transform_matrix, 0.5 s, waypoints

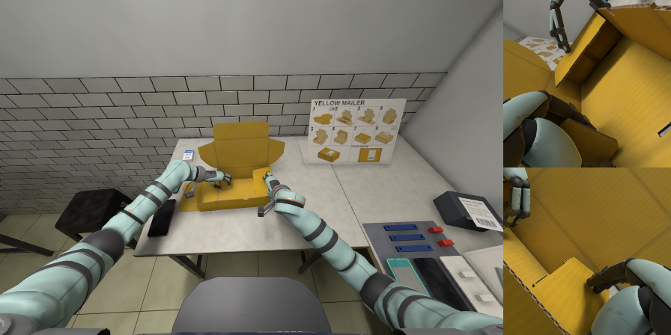R 468 -64 916, 33 6 -94, 93 18 33, 81, tips 12 -11 103, 18 89 104, 5 90 105. L 521 121 869, 18 -21 -96, -25 93 -26, 31, tips 14 -17 103, 17 -61 105, 4 -60 105. Base. Head 0 46. Camera 93 0 1465, 66 0 -75, 0 -100 0
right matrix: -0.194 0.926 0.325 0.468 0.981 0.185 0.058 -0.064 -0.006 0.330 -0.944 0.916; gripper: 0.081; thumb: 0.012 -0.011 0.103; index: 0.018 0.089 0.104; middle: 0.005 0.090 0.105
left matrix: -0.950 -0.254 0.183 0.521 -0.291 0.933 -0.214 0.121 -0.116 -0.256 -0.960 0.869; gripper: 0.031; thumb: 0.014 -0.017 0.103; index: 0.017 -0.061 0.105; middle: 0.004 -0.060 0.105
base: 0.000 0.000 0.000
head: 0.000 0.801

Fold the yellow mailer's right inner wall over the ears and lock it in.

right matrix: -0.186 0.931 0.312 0.469 0.982 0.177 0.059 -0.064 0.000 0.318 -0.948 0.913; gripper: 0.073; thumb: 0.013 -0.008 0.104; middle: 0.002 0.084 0.106
left matrix: -0.955 -0.247 0.165 0.514 -0.280 0.934 -0.221 0.110 -0.099 -0.257 -0.961 0.932; gripper: 0.046; thumb: 0.015 -0.003 0.104
